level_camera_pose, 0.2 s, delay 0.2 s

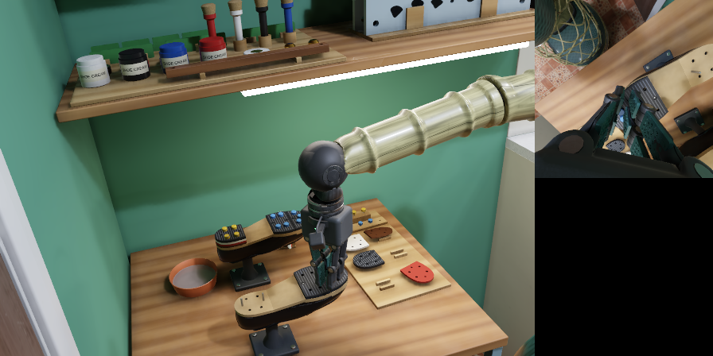R 60 612 752, 0 100 0, -81 1 59, 11. Base. Camera 792, -5 46 88, 100 10 0
R515653438500600500419501559011 B500500500

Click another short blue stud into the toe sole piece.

R515655438500600500419501559000
